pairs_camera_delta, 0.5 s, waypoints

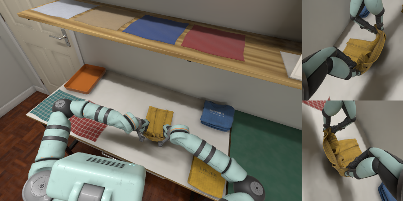R 76 191 808, -5 69 73, -19 -72 67, 0, tips 13 30 106, 18 42 105, 4 44 106. L -40 167 824, -6 69 72, -59 56 -58, 0, tips 13 -31 105, 18 -42 105, 4 -39 103. Base. Camera 1641, 5 -67 -74

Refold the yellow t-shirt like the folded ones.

R: position x=+9 y=-39 z=+11 rotation rx=-1.6 ry=-0.6 rz=-1.4 grip=-1 thumb thumb_x=+6 thumb_y=+44 thumb_z=-28 index index_x=-4 index_y=-28 index_z=-17 middle middle_x=+0 middle_y=-15 middle_z=-9 | L: position x=+9 y=-38 z=+10 rotation rx=-1.2 ry=+0.2 rz=+1.2 thumb thumb_x=+6 thumb_y=-41 thumb_z=-26 index index_x=-5 index_y=+29 index_z=-18 middle middle_x=+1 middle_y=+10 middle_z=-6 | base forward=+0 left=+0 turn_left=+0.0
